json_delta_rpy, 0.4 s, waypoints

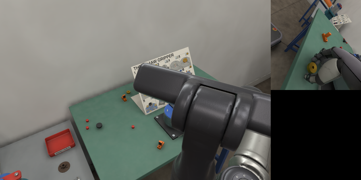R 468 -295 865, 0 0 -100, 7 100 0, 34, tips 13 16 104, 20 63 106, 5 62 105, -8 34 56. Base. Camera -77 108 1721, 75 -16 -64, -25 -97 -5

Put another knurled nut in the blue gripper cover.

{"arm": {"position": {"x": 0.0, "y": -0.1, "z": -0.1}, "grip": 0.30, "thumb": {"thumb_x": 0.0, "thumb_y": 4.0, "thumb_z": 0.0}, "index": {"index_x": 0.0, "index_y": -7.0, "index_z": -1.0}, "middle": {"middle_x": 0.0, "middle_y": -5.0, "middle_z": 0.0}, "ring": {"ring_x": 0.0, "ring_y": -0.4, "ring_z": -0.4}}}
